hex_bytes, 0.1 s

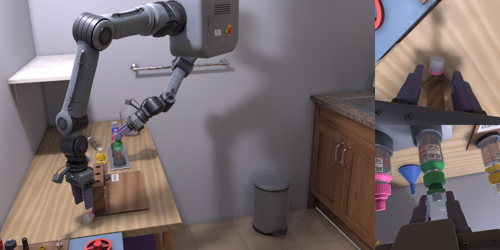R -329 568 1614, -80 58 -17, 21 0 -98, 29. L -369 637 1141, 3 100 3, -77 0 64, 46. Base. Camera 717, -1 31 95, 100 3 0

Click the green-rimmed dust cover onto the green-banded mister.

800800800800800800FFF800800800800800800819800800800
